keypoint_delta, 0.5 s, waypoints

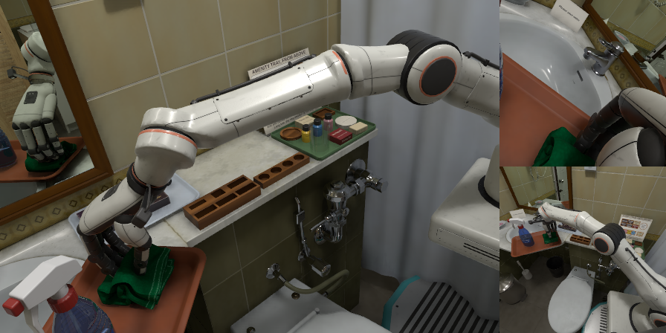R -289 527 501, -1 100 0, -99 -1 14, 21, tips 21 46 176, 31 88 179, 5 89 180, -19 87 174, -42 88 157. Base. Camera 577, -6 55 83, 99 12 0

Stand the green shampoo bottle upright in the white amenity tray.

R500501500551501493449500508t501474500i499525499m500524497r501526499l503528498 B500500500
